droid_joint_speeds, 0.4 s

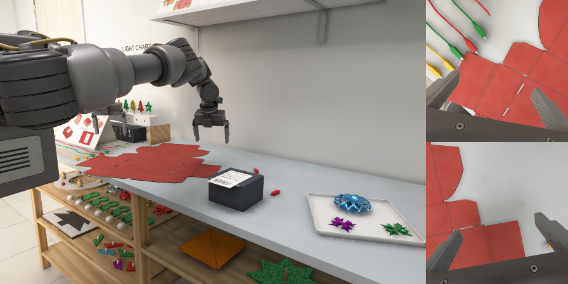R joints 101 0 -122 35 -59 24 -62, 772 -131 910, 33 10 -94, 30 -95 0, 110. L joints 112 26 -123 76 -71 22 -10, 630 296 919, 6 0 -100, 52 -86 3, 110. Torso joints 645. Base. Camera -158 -707 1149, 83 51 -22, 52 -85 1

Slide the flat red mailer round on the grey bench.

[0.00, 0.00, 0.00, 0.00, 0.00, 0.00, 0.00, 0.00, -0.06, -0.06, -0.02, -0.15, -0.01, -0.02, -0.54, 0.00, 0.002, 0.000, 0.000, 0.000]
